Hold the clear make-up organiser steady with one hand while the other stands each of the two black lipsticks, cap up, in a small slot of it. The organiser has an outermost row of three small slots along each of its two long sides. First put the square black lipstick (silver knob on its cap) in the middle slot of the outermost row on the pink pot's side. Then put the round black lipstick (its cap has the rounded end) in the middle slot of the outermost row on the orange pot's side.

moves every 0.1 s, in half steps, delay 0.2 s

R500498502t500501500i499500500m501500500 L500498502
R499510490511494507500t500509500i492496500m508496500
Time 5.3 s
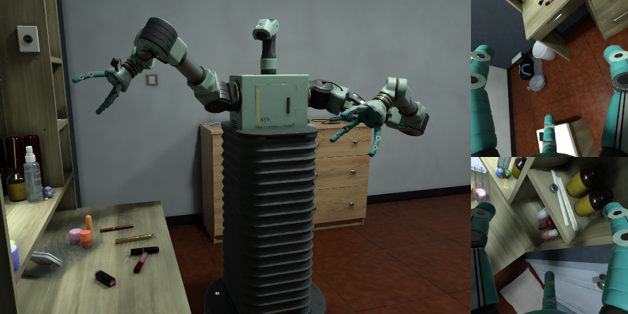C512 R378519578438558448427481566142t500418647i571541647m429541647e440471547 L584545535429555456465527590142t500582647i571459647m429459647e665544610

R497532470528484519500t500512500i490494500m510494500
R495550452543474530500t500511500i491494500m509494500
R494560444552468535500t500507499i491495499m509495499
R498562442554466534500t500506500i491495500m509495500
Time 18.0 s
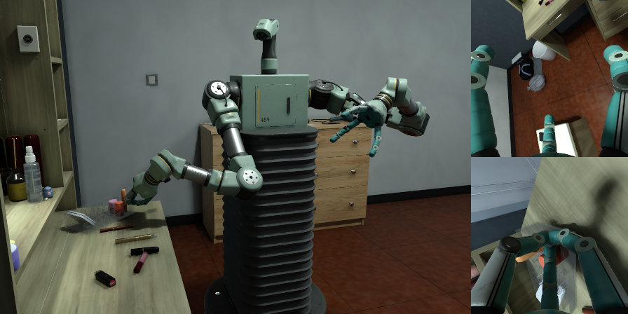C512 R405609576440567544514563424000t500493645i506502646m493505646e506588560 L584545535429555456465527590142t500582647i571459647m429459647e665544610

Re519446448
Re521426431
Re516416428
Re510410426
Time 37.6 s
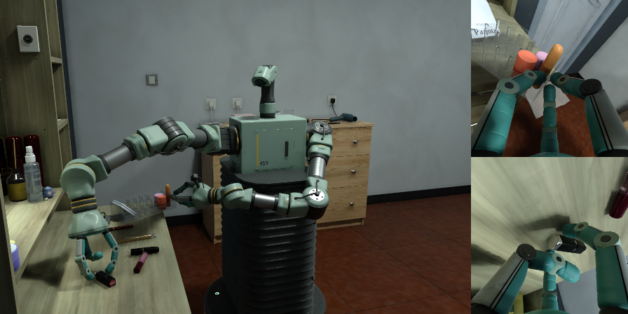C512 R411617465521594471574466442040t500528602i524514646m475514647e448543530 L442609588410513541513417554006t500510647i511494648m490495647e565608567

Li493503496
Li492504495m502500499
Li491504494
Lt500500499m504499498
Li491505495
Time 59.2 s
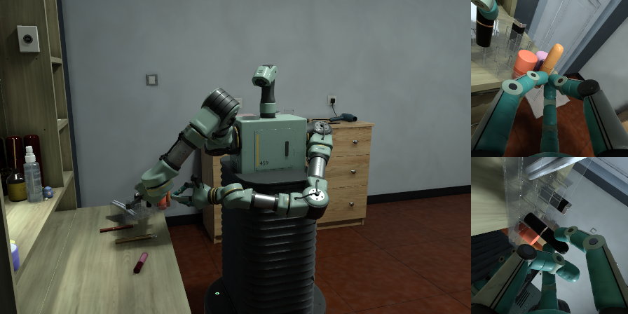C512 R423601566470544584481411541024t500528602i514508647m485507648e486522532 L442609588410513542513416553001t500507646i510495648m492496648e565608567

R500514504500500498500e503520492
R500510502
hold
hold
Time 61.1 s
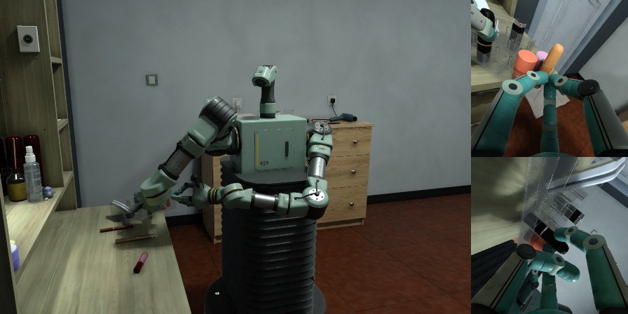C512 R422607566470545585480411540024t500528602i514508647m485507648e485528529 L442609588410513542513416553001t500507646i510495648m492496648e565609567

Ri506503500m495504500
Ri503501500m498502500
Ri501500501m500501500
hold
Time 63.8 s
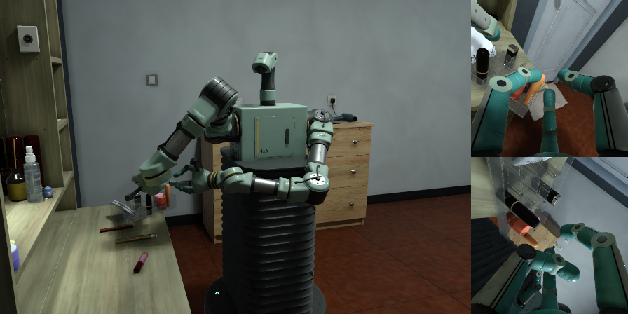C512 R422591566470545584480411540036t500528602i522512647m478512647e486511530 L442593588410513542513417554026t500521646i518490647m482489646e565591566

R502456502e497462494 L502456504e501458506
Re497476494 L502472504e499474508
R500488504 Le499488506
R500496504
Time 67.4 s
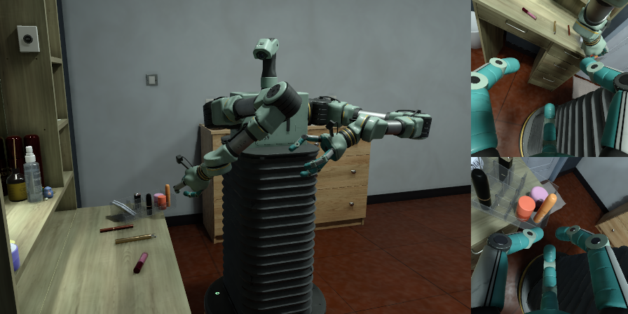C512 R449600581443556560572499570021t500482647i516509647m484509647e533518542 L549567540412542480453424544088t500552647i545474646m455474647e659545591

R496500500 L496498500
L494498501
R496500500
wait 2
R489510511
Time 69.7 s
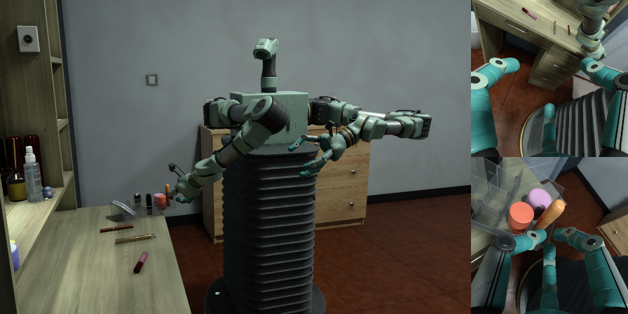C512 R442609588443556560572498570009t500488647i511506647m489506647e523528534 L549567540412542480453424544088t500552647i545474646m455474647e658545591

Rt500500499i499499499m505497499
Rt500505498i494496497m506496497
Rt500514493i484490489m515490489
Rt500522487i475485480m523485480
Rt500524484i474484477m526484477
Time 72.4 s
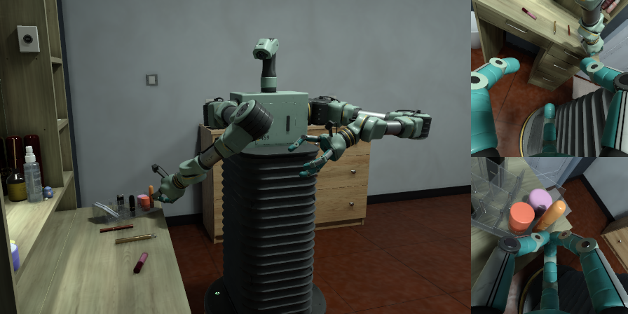C512 R424609584439556556566498575000t500492646i505504645m495504646e507532527 L548567540412543480453424544088t500552647i545474646m455474647e658545591

R426496486498480500500
R428498486500476500500
R428498486500472502500
R428498486500468502500
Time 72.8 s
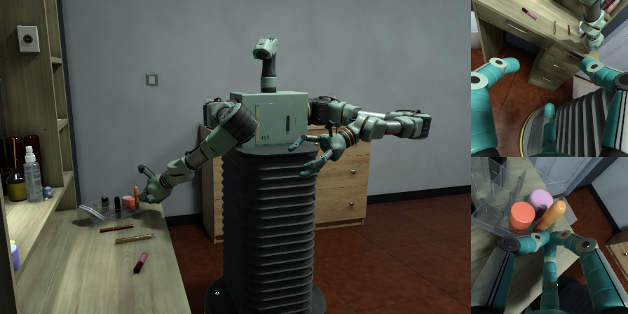C512 R411609581433556549558498581000t500492646i505504645m495504646e497533524 L548567540412543480453424544088t500552647i545474646m455474647e658545591

R430496483500464500500
R430496483500460500500
R432496483500458500500
R432496483498458500500
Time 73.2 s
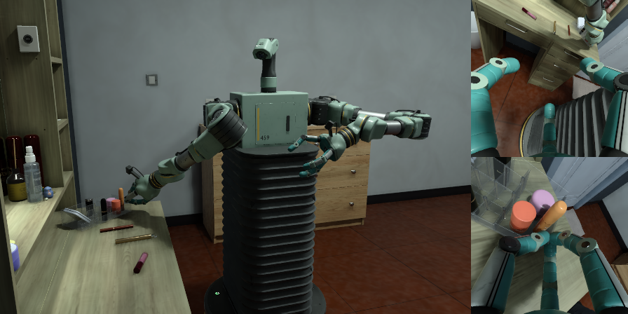C512 R398609578425556536542498591000t500492646i505505645m495504646e488538523 L548567540412543480453424544088t500552647i545474646m455474647e658545591

R436496483498456500500
R440496480498456500500
R446496482500458500500
R452496483500464500500
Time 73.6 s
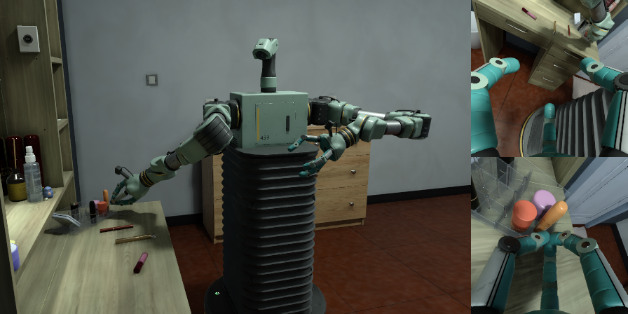C512 R387609575419556516518498598000t500492646i505505645m495504646e477544523 L548567540412543480453424544088t500552647i545474646m455474647e658545591

R469496489500476500500
hold
hold
hold
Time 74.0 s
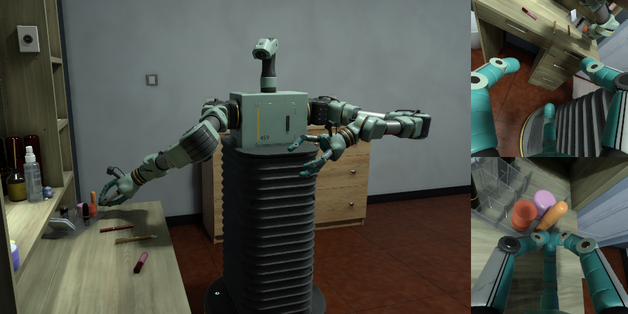C512 R379609572417556501500498600000t500492646i505505645m495504646e470548524 L548567540412543480453424544088t500552647i545474646m455474647e658545591

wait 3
R502496502
hold
hold
R489496507500482500500
R473496513500468500500
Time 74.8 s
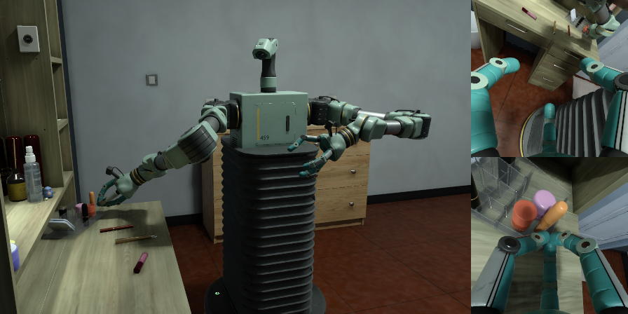C512 R379609571417556500499498600000t500492646i505505645m495504646e470548524 L548567540412543480453424544088t500552647i545474646m455474647e658545591

R460496516500456500500
R455496509498452500500
R457496493498452500500
R461496474498456500500
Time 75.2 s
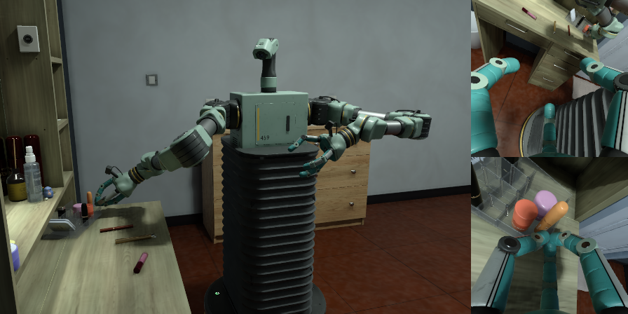C512 R374609572418556486482498598000t500492646i504505645m494504646e457554527 L548567540412543480453424544088t500552647i545474646m455474647e658545591

R471496455500464500500
R484494441500472500500
R499494432500480500500
R508494425
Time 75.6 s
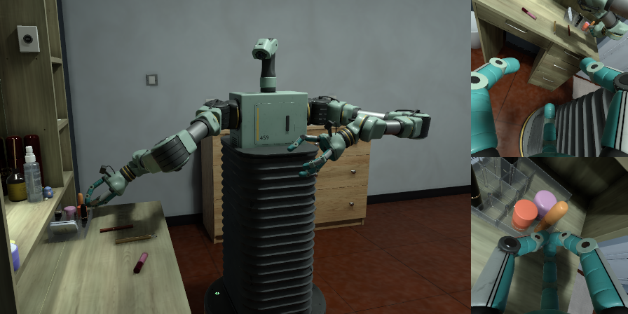C512 R368609567424556467459498591000t500492646i505505645m495504646e448556530 L548567540412543480453424544088t500552647i545474646m455474647e658545591

R518496424498494500500
R522496423e576484478
R526496425
R526496425500502502500
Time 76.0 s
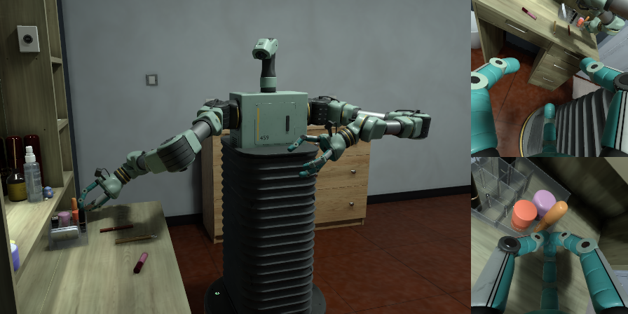C512 R369609554427556462452498588000t500492646i505505645m495504646e458555527 L548567540412543480453424544088t500552647i545474646m455474647e658545591

R528494427500504502500
R530494426500506500500
R537496428500510500500
R539496429498514500500
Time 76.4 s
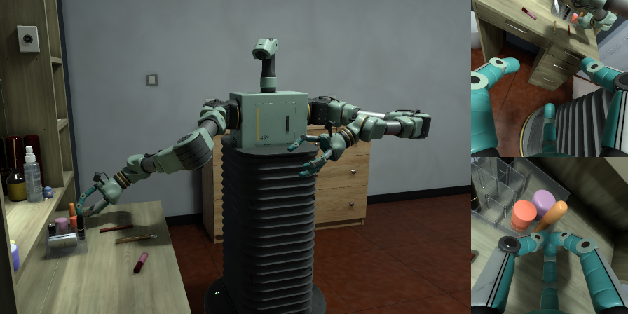C512 R373609541426556463454498589000t500492646i505505645m495504646e471552524 L548567540412543480453424544088t500552647i545474646m455474647e658545591

R545496433498520500500
R548494437500524500500
R554496438500530500500
R556496444500536500500
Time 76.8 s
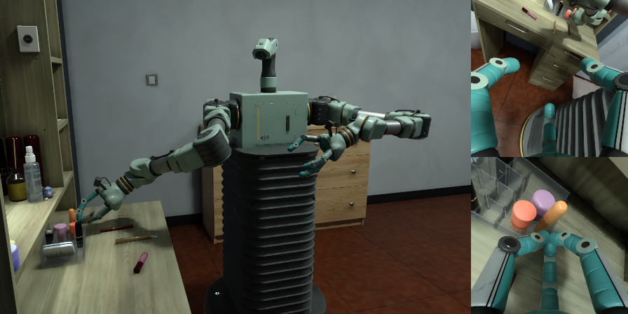C512 R379609529423556469462498592000t500492646i505504645m495504646e486548523 L548567540412543480453424544088t500552647i545474646m455474647e658545591

R561496451500542500500
R564496457500544500500
R561496465500544500500
R555496472500538500500
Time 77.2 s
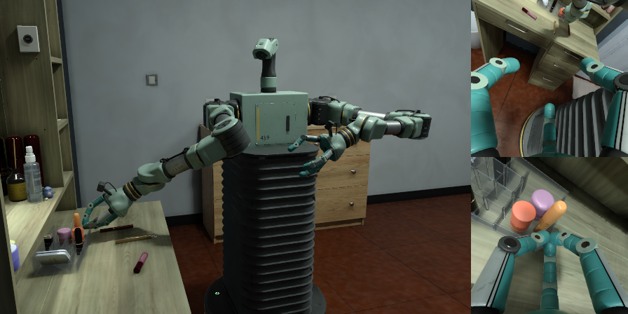C512 R388609519418556486482498598000t500492646i505504645m495504646e498539524 L548567540412543480453424544088t500552647i545474646m455474647e658545591

R537496484500526500500
hold
hold
hold
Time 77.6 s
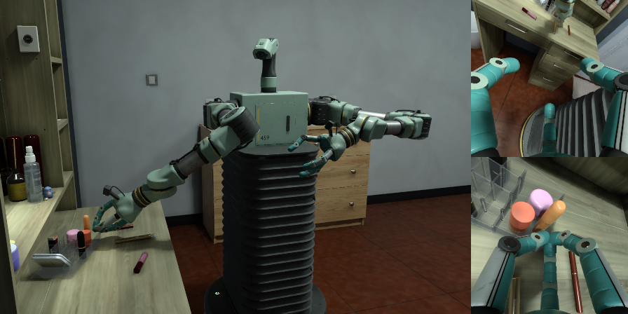C512 R397609514417556503502498600000t500492646i505504645m495504646e501534525 L548567540412543480453424544088t500552647i545474646m455474647e658545591

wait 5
Rt500512493i486491490m514491490
Rt500501500i499500500m501500500
Rt500499500i501501500m499501500
Rt500498500i502501500m498501500
R500496502t500497499i503501499m497501499
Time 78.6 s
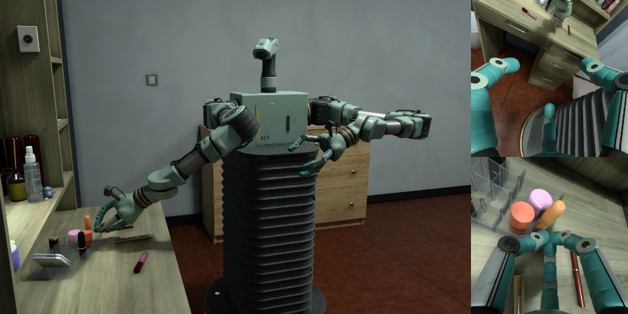C512 R397609515417556503502498600001t500490647i506505646m493505647e501534525 L548567540412543480453424544088t500552647i545474646m455474647e658545591

Rt500492499i507503499m493503499
Rt500484500i515507500m485508500
Rt500478500i521511501m480511501
Rt500476500i524513501m476513501
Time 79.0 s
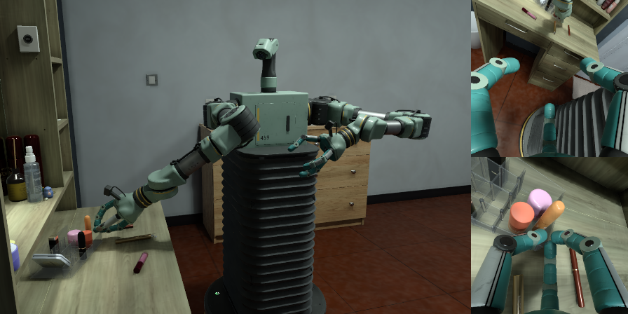C512 R397608515417556503503498600013t500484646i511507645m489507646e501534525 L548567540412543480453424544088t500552647i545474646m455474647e658545591

Rt500474500i525514501m476513500
Rt500482500i518510500m482510500
hold
hold
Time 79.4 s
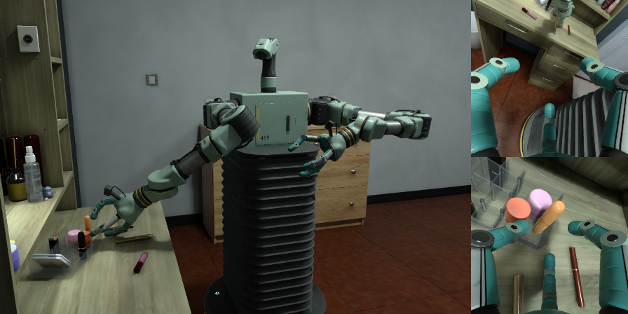C512 R397608515417556503503498600074t500453647i538523647m462522647e501534525 L548567540412543480453424544088t500552647i545474646m455474647e658545591

hold
hold
Rm497501500
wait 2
R506492503m496502500
R520482502
R536468502
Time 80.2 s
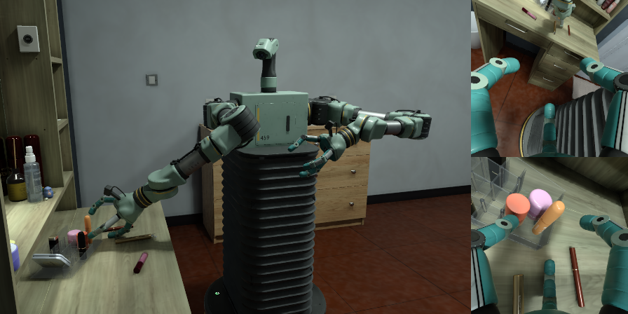C512 R397608515417556503502498600087t500447646i545526646m456525647e501534525 L548567540412543480453424544088t500552647i545474646m455474647e658545591

R548456501m499500500
R553444502m501499500
R557434502
R559426502
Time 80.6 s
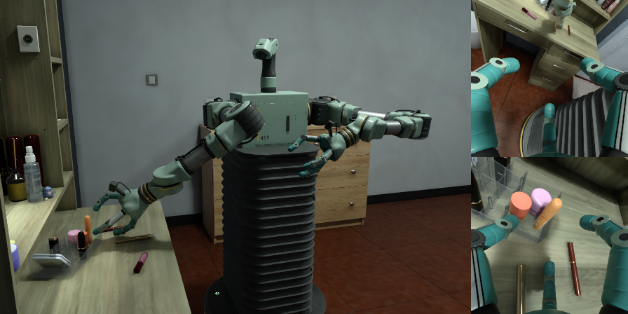C512 R403603514417556503502498600090t500447646i545526646m453527647e508528527 L548567540412543480453424544088t500552647i545474646m455474647e658545591

R561422502
R562418501m501500500
R564416501
R553428502500502500500
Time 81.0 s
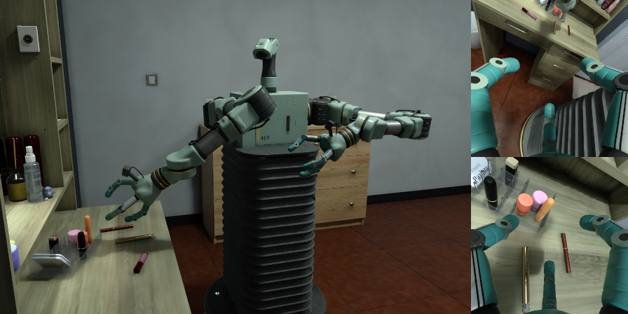C512 R413591514417556503502498600089t500447646i545526646m454526647e516516533 L548567540412543480453424544088t500552647i545474646m455474647e658545591

R532456501
R510482503
hold
hold
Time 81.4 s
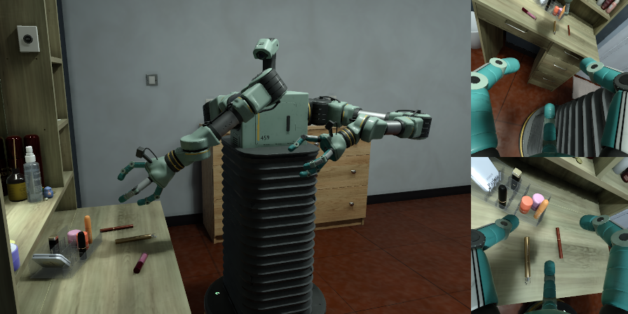C512 R421581514417556503503498600089t500447646i545526646m454527647e522507538 L549567540412542480453424544088t500552647i545474646m455474647e658545591

hold
hold
hold
R498500500
hold
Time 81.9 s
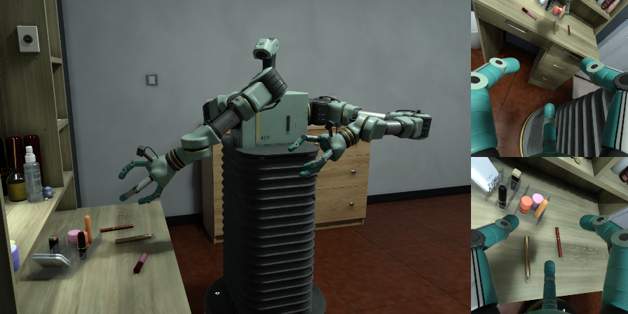C512 R421581514417556504503498600089t500447646i545526646m454527647e521507538 L549567540412542480453424544088t500552647i545474646m455474647e658545591

hold
hold
hold
hold
hold
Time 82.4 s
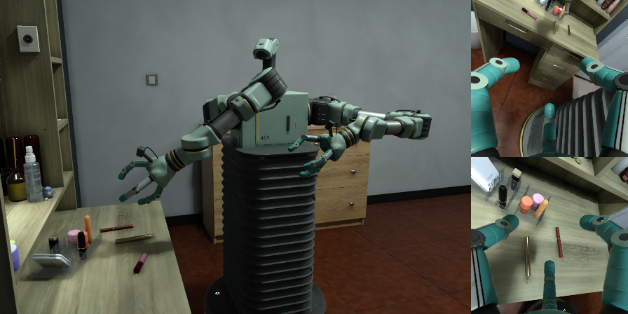C512 R421581514417556504503498600089t500447646i545526646m454527647e521508538 L549567540412543480453424544088t500552647i545474646m455474647e658545591

hold
hold
hold
hold
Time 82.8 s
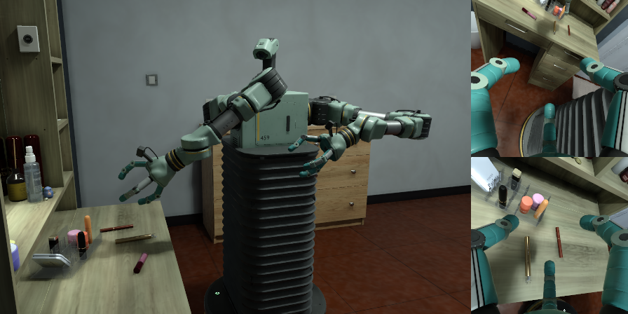C512 R421581514417556504503498600089t500447646i545526646m454527647e521508538 L549567540412542480453424544088t500552647i545474646m455474647e658545591

hold
hold
hold
hold
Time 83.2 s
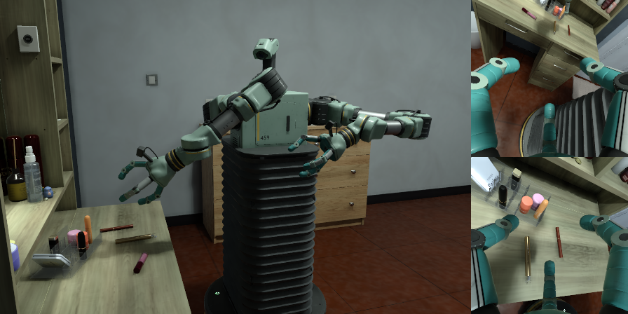C512 R421581514417556504503498600089t500447646i545526646m454527647e521508538 L549567540412542480453424544088t500552647i545474646m455474647e658545591

done
